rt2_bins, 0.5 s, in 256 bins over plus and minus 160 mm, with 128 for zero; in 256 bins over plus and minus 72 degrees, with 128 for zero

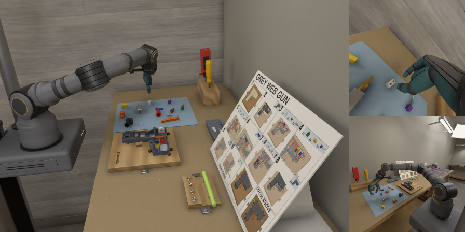R 461 295 74, 0 0 -100, 0 100 0, 10, tips 13 23 104, 13 56 106, 6 37 62. Base. Camera 477 -1007 535, 6 91 -42, 99 -10 -6

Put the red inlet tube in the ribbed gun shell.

0 155 60 125 128 128 128 165 128 118 128 128 138 128 128 128 128 128 128 128
